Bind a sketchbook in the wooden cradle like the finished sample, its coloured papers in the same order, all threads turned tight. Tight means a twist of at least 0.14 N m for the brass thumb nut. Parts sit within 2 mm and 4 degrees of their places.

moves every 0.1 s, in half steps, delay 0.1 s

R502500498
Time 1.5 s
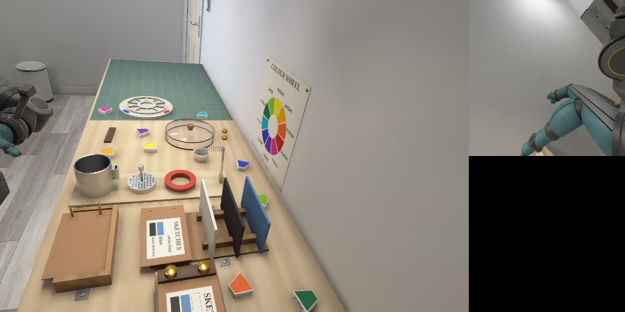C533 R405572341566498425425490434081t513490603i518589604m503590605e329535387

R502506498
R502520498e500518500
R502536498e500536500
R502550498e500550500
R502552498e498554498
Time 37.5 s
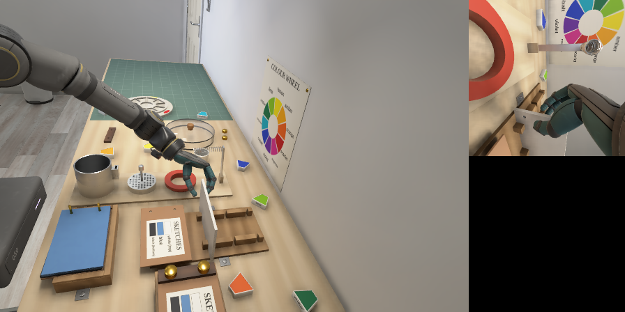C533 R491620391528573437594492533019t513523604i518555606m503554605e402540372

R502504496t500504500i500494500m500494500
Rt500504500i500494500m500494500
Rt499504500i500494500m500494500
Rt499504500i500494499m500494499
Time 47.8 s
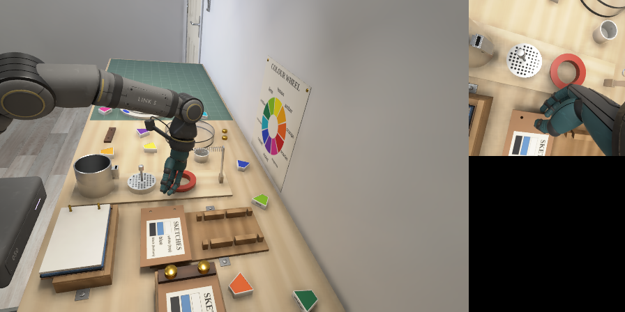C533 R468620389474564428521577561015t513525604i517553605m503553605e415550363

R500548494
R500538494500498498500
R499526488
R499516482
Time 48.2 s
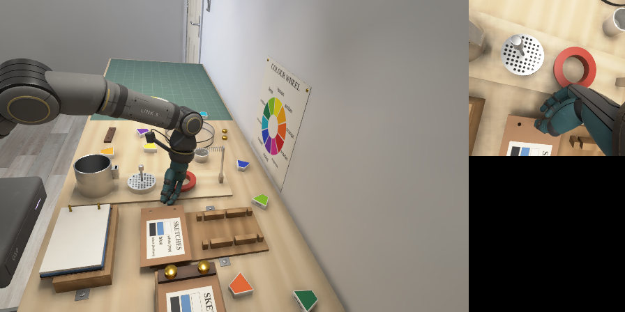C533 R468628388474564428521577561015t513525604i517553605m503553605e417552363

R498508474500500500500
R498502470
R496494472502500502500
R498488478502500506500
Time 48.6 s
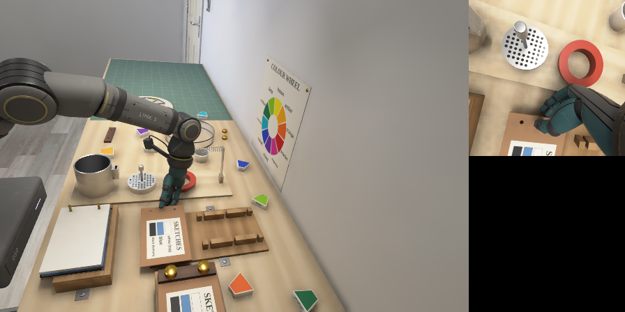C533 R468630385475564428521577561015t513525604i517553605m503553605e417551362

R501482486493500513500
R503476494482498522500
R504478502470496525500
R504480504464496525500
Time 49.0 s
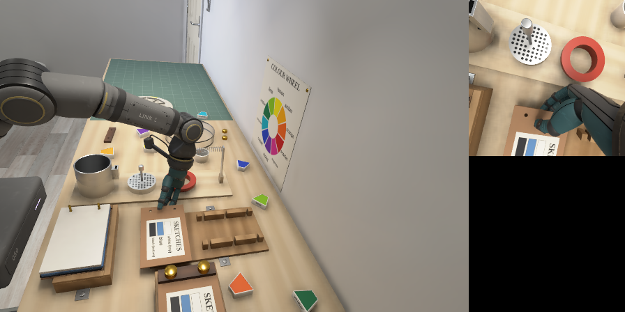C533 R468628382472561426517579559015t513525604i517553605m503553605e417552361

R502486504471498518500
R500492502481498512500
hold
Rt500502500i500498500m500497500
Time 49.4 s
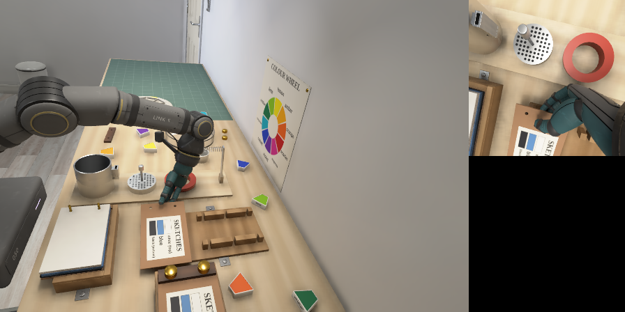C533 R468625383467545417507589546015t513525604i517553605m503553605e421560368

Rt500504500i500496500m500495500
Ri500496500m500494500
Rt499504500i500496500m500494499
Rt499504500i500495500m500494499
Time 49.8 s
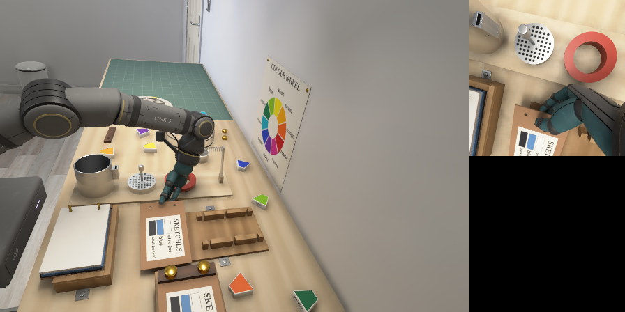C533 R468625383467544416506589544008t513528604i517550605m503549606e421561369

Rt500504500m500495500
Rt500504500i500495500m500498500
Rt501504499i500497499m500498499
Rt501514494i500491496m501495497
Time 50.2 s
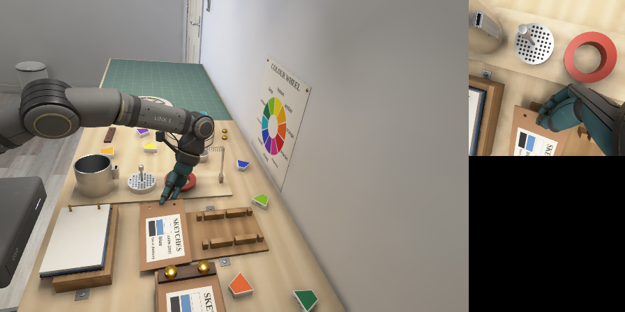C533 R468625383467544416506589544001t513531605i517545606m503544606e421561369

Rt503524489i499486493m501491495
Rt503526487i499485492m501490495
Ri498484492m500489494
hold
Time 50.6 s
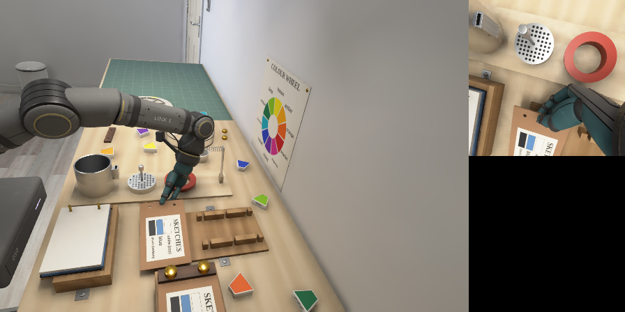C533 R468625383467544416506589544000t513534604i518544605m504544605e421561369

hold
Ri499483491m503491495
hold
hold
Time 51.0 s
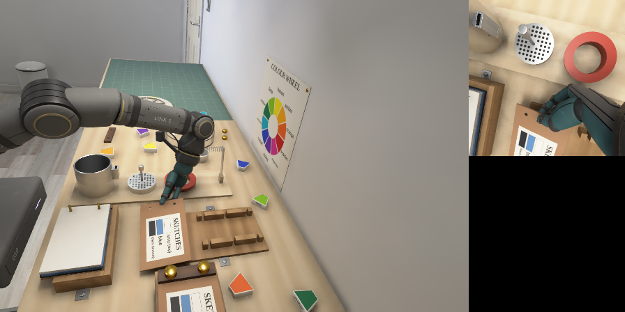C533 R468625383467544416506589544000t513534604i517544605m502543605e421561369

R492480497490500501500
R482462495480500502500
R469440492466500503500
R455430490458500503500
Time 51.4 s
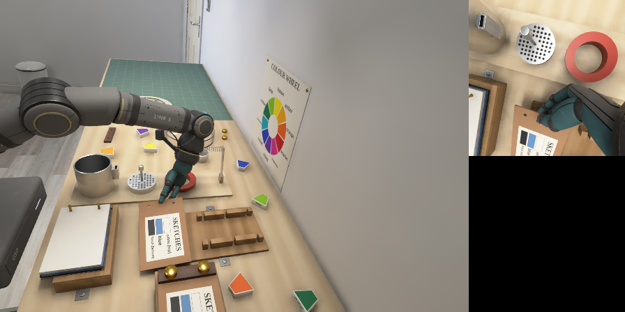C533 R467623382467540415506591541000t513534604i519543605m504543605e420560369

R437434485458500501500i497485492
R418446481462500503500
R404466476470500502500e455432486
R395484472478500502500e452432478
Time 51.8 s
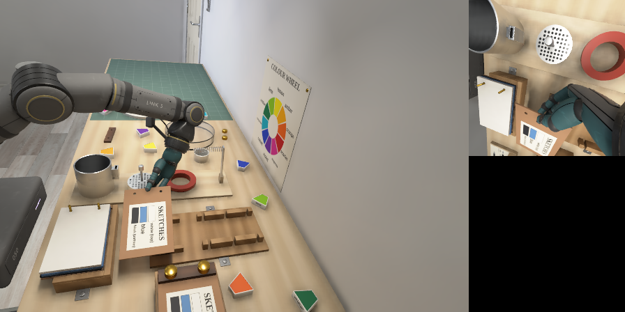C533 R458612380467521408504598521000t513533604i519543604m504543605e416554372

R402496474486500501500
R416502477490500501500
R443502485
hold
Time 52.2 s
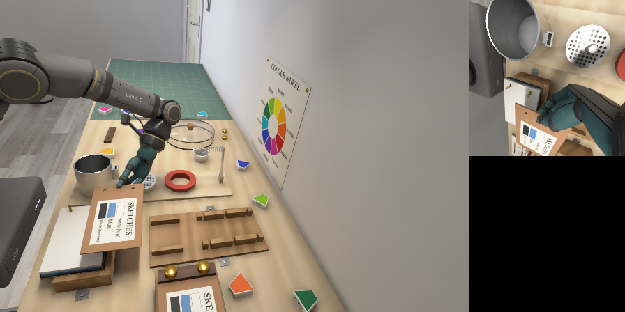C533 R443610377467512406504599511000t513533604i519543604m504543605e409545369

hold
hold
R500500498i497486493m500489494
hold
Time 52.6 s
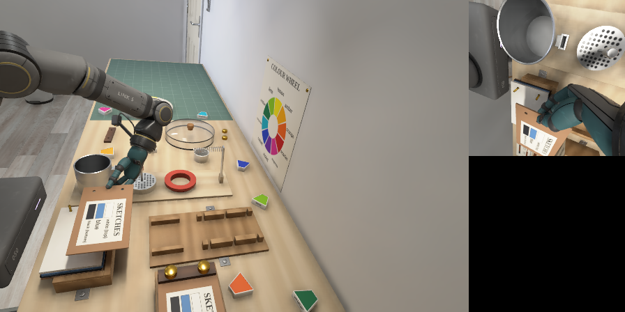C533 R439610376467510406504599510000t513533604i519543604m504543605e407543368

hold
hold
hold
hold
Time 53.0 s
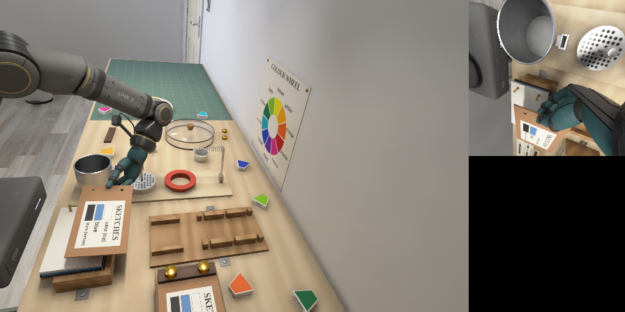C533 R439610375467510406504599510000t513533604i520542604m507543605e407543368

Rt503526487i496488494m497489493
R498500498
R479502494500498500500
R455504490502494502500
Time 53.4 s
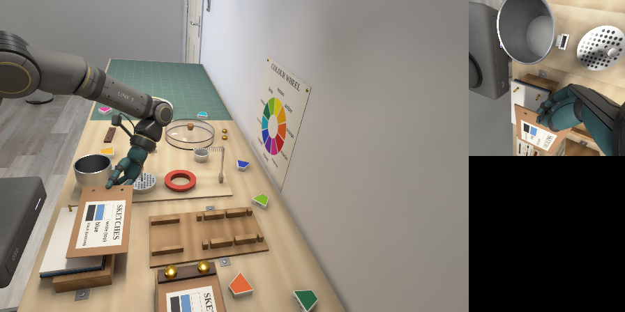C533 R439610375467510406504599510000t513533604i521542604m503543605e407543368

R433508485508492503500
R424510482514492505500
R439516485527494508500
R461520487535496511500
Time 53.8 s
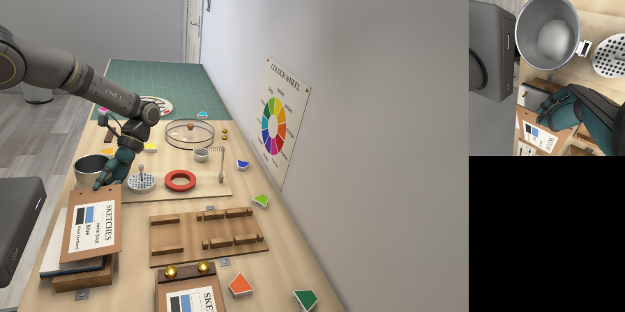C533 R431612374470513405502599513000t513532604i521541604m502542604e402538366

R479524492541498513500t504527486i495487493
R490522495541500513500
R496516496533500509500
hold
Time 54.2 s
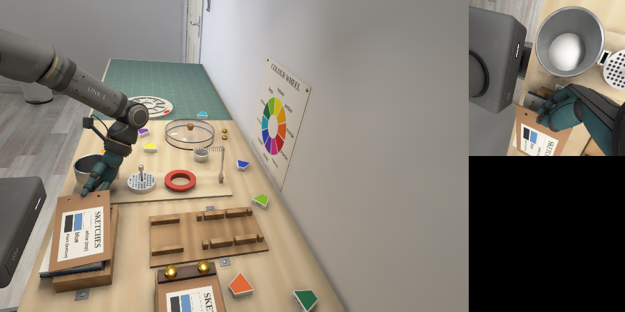C533 R426616372471529409495595532000t513533604i518543604m502542604e397534361

hold
hold
hold
hold
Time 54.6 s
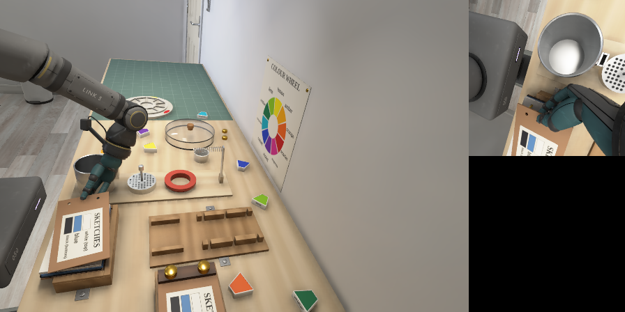C533 R426617372470536412493591540000t514534604i517544605m502542604e396533360

R500498500492506499500
R500496500486510497500
R500496500484514495500
R500498500490516497500t502525487i499484492
R500500500502512500500
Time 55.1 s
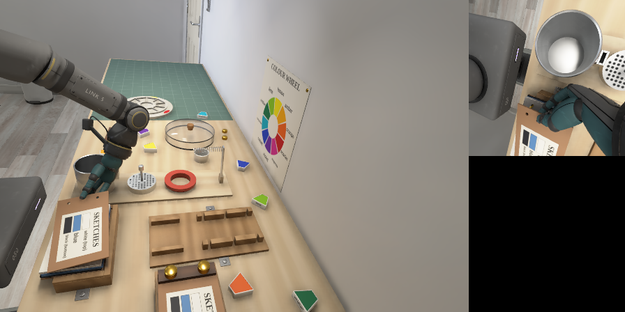C533 R425617372467532411496594535000t514534604i517544605m502542604e397534361

R500502498514506503500
R502502498516502505500
hold
hold
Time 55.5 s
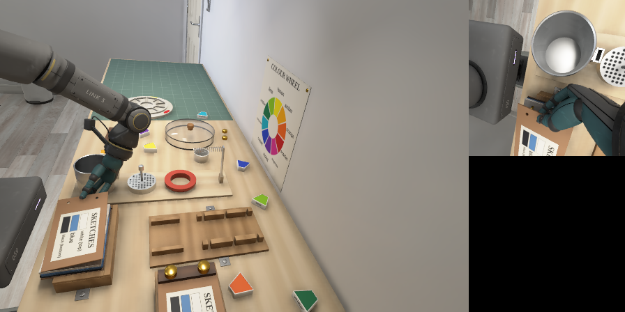C533 R425617372462534414497592538000t513534604i517544605m502542604e397533360

hold
hold
R500504498504504500500
R500508498508506501500
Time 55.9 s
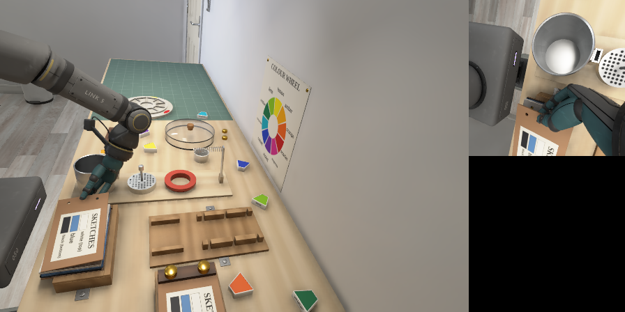C533 R425617372462536415496591541000t513534604i517544605m502542604e397533359

R500510498514506503500
R502508498520504504500t501525487
R502508498522502504500
R502506498524502504500
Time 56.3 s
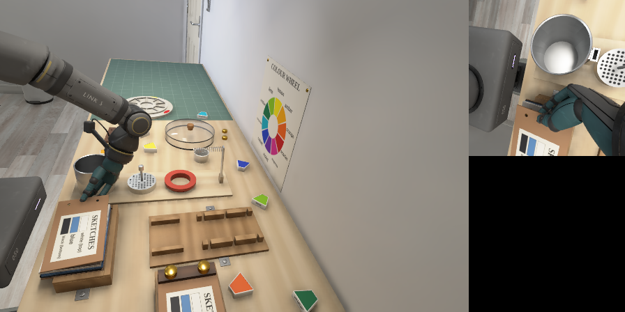C533 R425619372459542419496588547000t513534604i517545605m502542604e397533358

R502508498524500504500
R500506498524500504500i499482491
hold
hold
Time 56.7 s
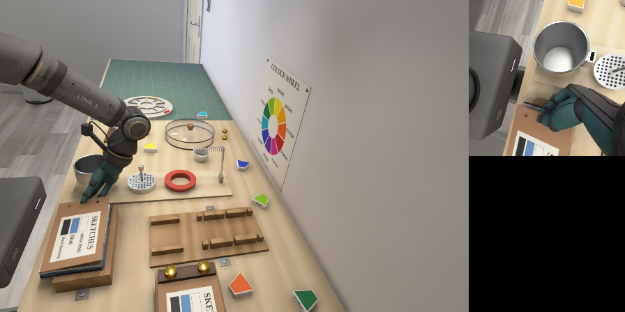C533 R425620372458551425494581558000t514534604i517545605m502540604e396532356

Rt499525487i499481490
R500502500502500502500
hold
hold
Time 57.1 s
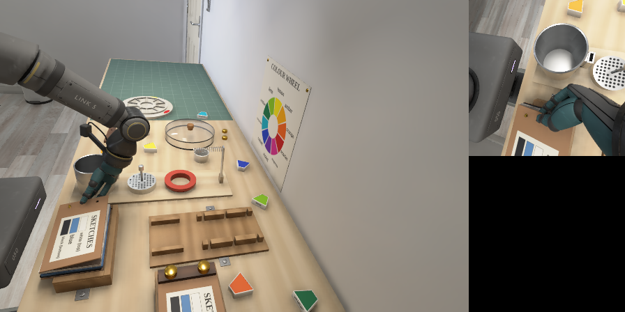C533 R425620372458553426494580560000t514534604i516545605m502540603e395532355

hold
Rt498524487i500481490m502493496
hold
hold
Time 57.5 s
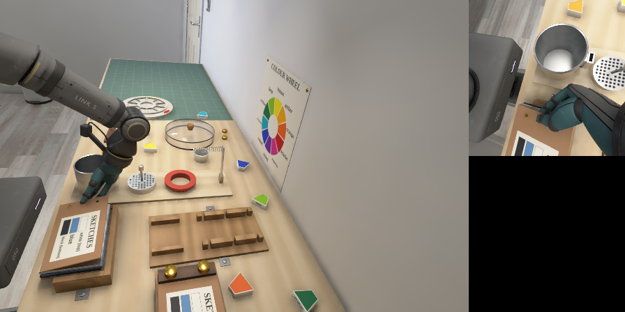C533 R425620372458553426494580560000t514534604i517545605m502540604e395532355

R500502498
Rt498520491i499484493m501494497
R502500496t498508497i500494498m501498499
R503498494t500499500i500501500m500501500
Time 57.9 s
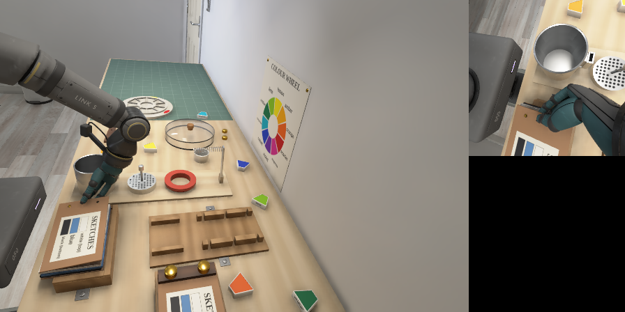C533 R425620373458553426494580560000t514534604i518546606m502540604e395532355

R505494492t500499500
R505492492500502500500t500499500i499502500m500502500
R501494492503506484500t500498500i500502500m500502500
R498496494505510467500t499495500i500505499m499507500
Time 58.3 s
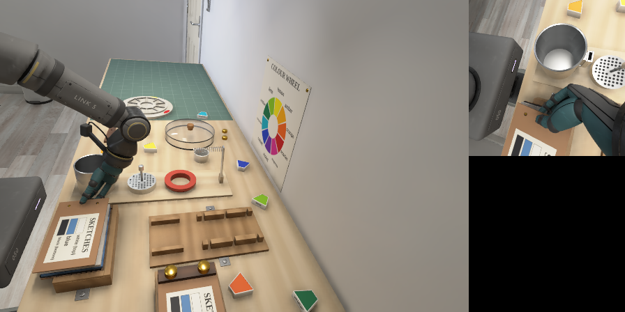C533 R426619372457553427494579561001t515532604i517548606m503543605e395532355

R492498497508514449500t498492500i500505499m500509500
R490498497509518439500t498494501i500504500m500511500
R492500499508514451500t499498501m500511501
R496500498506510469500m501511501
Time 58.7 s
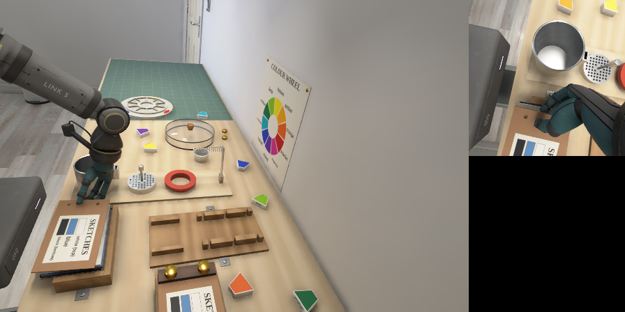C533 R425619371467565432519575563013t513525604i517553605m503549603e383527354

Ri500499500m501509502
hold
Rm501505503
hold
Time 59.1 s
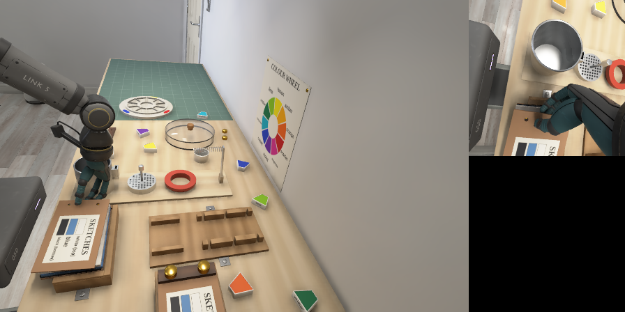C533 R425619371472570434528572564015t513526605i517552605m504555604e376525354

Rt500497500i500503500m501507502
R500500506502498500500t500493500i500507500m500512501
R501496512508494497500m500513501
R501494516516490495500
R503494516525488492500m499511502
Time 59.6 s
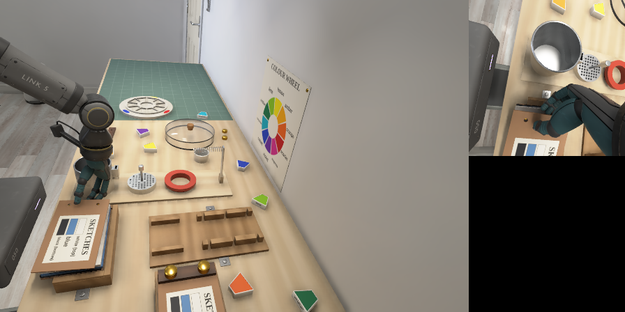C533 R425619372473571435528571565025t513521605i517558605m504558604e375525354

R505496510531482491500
R508494503535480489500m499498500
R512496497537478489500m500493499
R513496493535480489500m500492499
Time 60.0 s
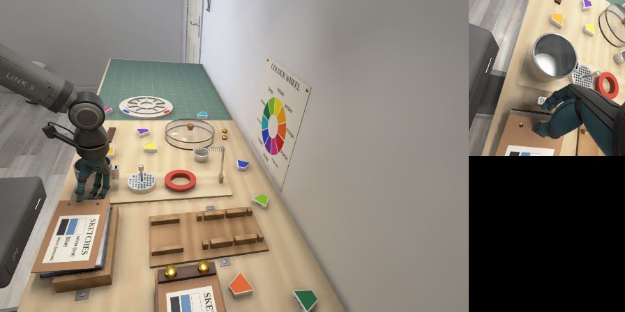C533 R425619374481581444525559577032t513519605i517559605m503568606e369525353

R511502493527484492500
R508508495
R504512498
R502512500
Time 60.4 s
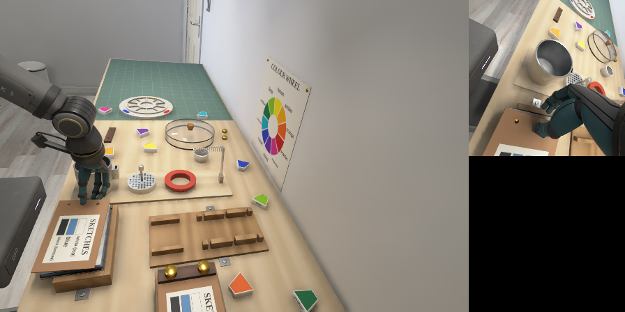C533 R427619374490589456520545587028t513519605i517559605m503560605e366524352

R500508502
R500506504
R500502506
R500502506
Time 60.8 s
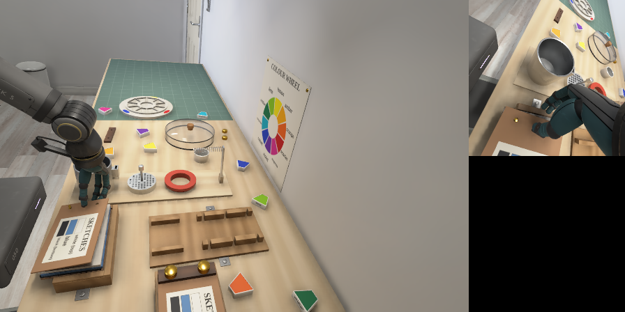C533 R427620374491590457519544588029t513519605i517559605m503560605e367524352

R500500506
R500500506
R500500504
hold
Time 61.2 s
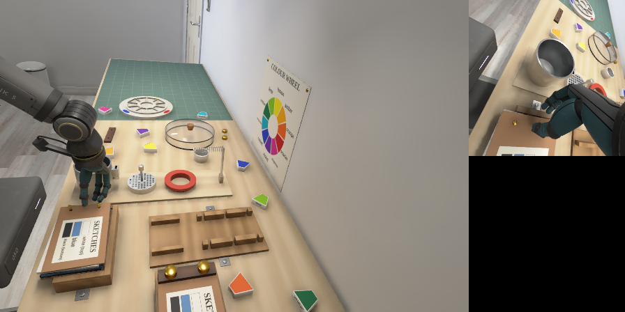C533 R427621375491590457519544588028t513519605i517559605m503560605e367524352

hold
hold
R502504500508500499500
R504508500516500497500
R504510498522500496500
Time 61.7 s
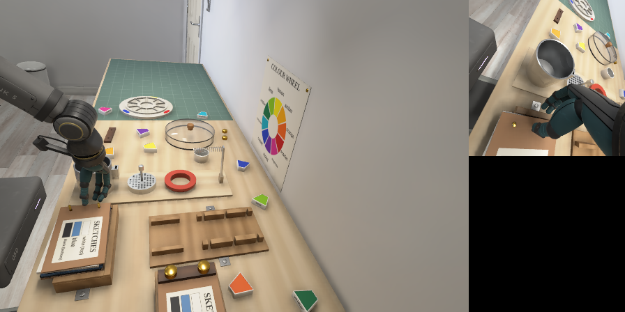C533 R427621376491590458519543588028t513519605i517559605m503560605e367524352

R504510498524500494500
R504510498
hold
R502504496
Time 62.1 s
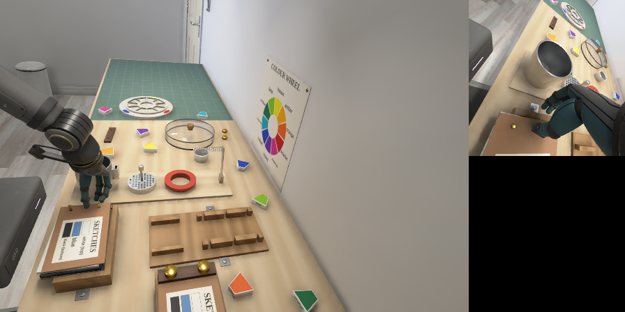C533 R428623376493594468520533592028t513519605i517559605m503560605e367524352

R502502494502502500500
R501504492t499501500
R503504492
Rt499500500
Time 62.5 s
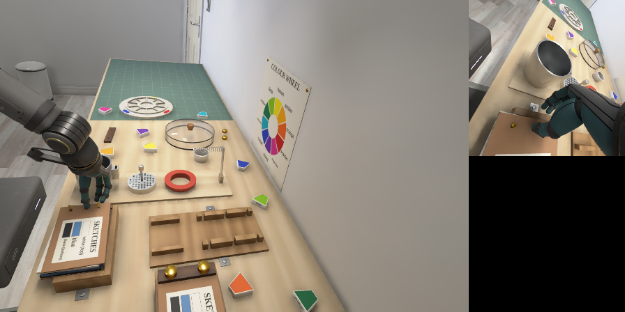C533 R428623376494595470521531593028t513519605i517559605m503560605e367524352

R502504494
Rt498498500
R502504496
Rt497497500
hold
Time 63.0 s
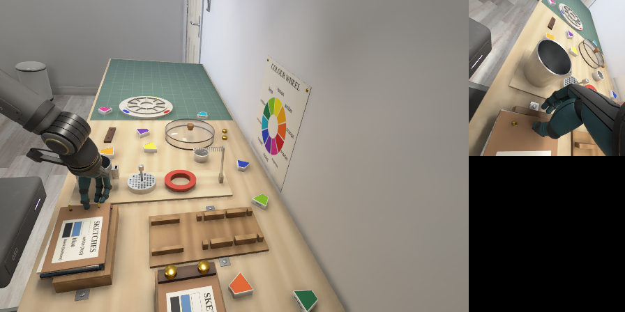C533 R428623375493595470521531593027t514520604i517559605m503560605e367524352

R500502498500498500500
R496498498496492500500
R488492497492482503500
R477490494490470503500
R471492488488460501500t501500500
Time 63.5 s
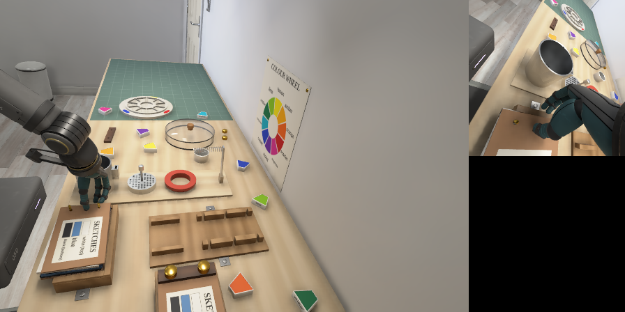C533 R427623375494595468518533593029t511518604i517559605m503560605e366524352

R467498485488456501500
R468502481488460501500t501501500
R478502482490472501500
R491502483494484500500
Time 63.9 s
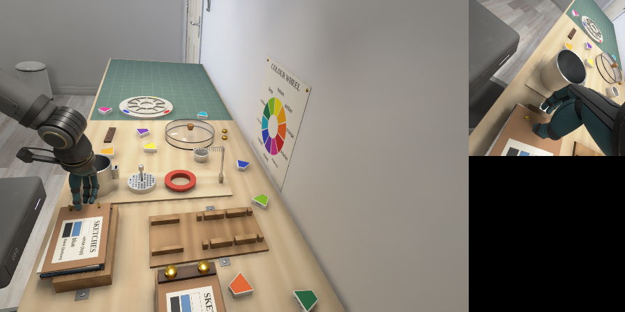C533 R423622372501592462498539592029t512518604i517559605m503560605e363524352

R499500484
R503500486
hold
hold
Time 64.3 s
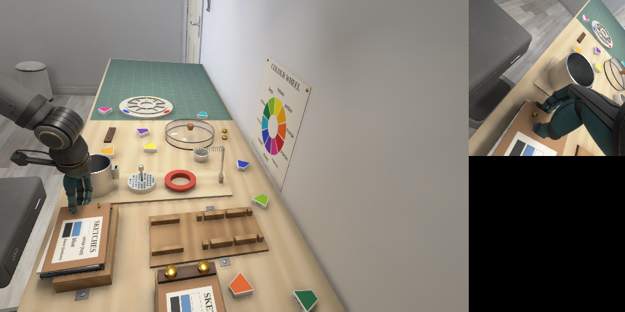C533 R422622370504591459492541591028t512519604i517559605m503560605e362524352

Rm500499500
R502500498
hold
hold
R502500496m500498500
